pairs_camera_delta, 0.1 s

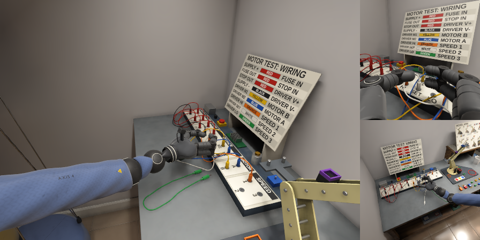R 117 68 772, 78 -27 57, 63 36 -69, 20, tips 0 -22 159, 15 20 160, -15 20 160. Base. Camera 538, 0 -88 -47

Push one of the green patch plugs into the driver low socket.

position x=-1 y=-4 z=-3 rotation rx=-2.4 ry=+0.3 rz=-0.5 grip=-1 thumb thumb_x=+0 thumb_y=+1 thumb_z=+0 index index_x=+0 index_y=+0 index_z=+1 middle middle_x=+0 middle_y=+0 middle_z=+0 | base forward=+0 left=+0 turn_left=+0.0
